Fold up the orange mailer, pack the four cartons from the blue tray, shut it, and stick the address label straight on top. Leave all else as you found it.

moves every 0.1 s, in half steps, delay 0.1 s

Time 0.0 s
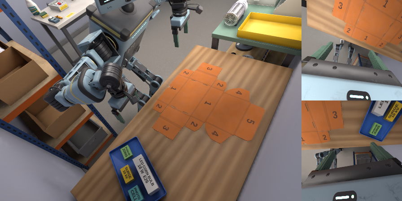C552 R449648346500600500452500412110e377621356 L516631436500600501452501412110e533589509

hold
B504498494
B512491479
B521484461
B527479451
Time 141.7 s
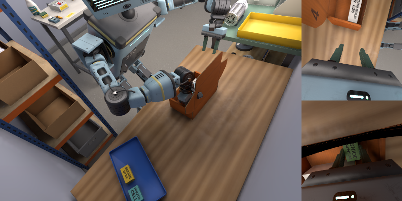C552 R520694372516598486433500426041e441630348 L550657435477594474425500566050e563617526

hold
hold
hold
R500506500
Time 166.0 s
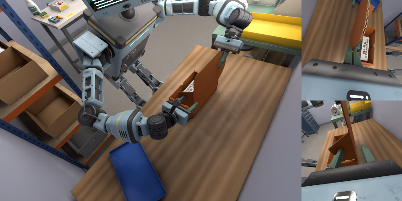C552 R516655357563534569574500432056e407643341 L551648394452570447426499567003e559624496

R541502541500500500494
R543500526
R534500507500500500460
R517500500500500500460
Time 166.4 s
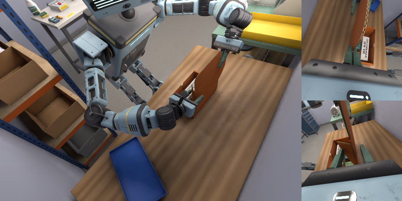C552 R525656365563534570574500433036e415645342 L551648394453570447425499566002e559624496

R504500499499502498464
hold
hold
hold
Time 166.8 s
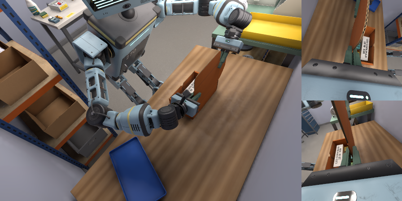C552 R526656365563534570575500434007e415645342 L551648393453570447425500566002e559624496

hold
hold
L500500500500498500512
hold
hold
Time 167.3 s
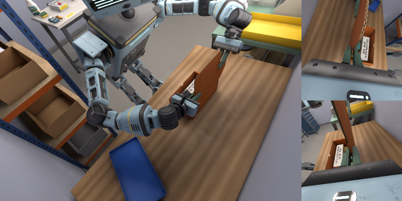C552 R526656365563534570575500433007e416645342 L551648393453570447425500566014e559624496

hold
L510488511
L532458531
L553452539500500500486
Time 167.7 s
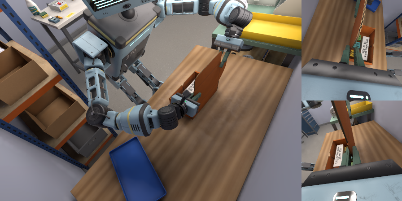C552 R526656364563534570574500433007e415645342 L552646395453570447425500566014e559624497

L565484522
L560530509
L541572514e503528508
L516576522
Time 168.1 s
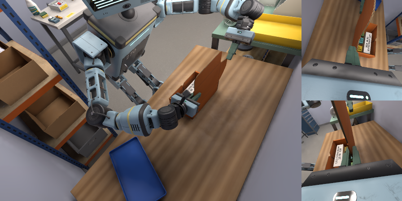C552 R526656364563534570574500433007e415645342 L565646400453570447425500566000e560622498

L490540527
L471508527
L462498524
L455498516
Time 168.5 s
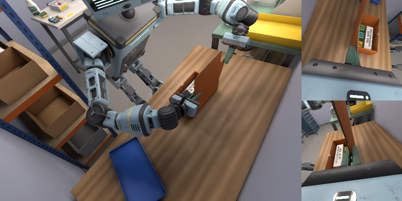C552 R526656365563534570575499433007e415645342 L562654406453570446425500566000e561628505

L448498503
L446498491e501494508
L447498480
R498500505496502495500e489494498 L454500482
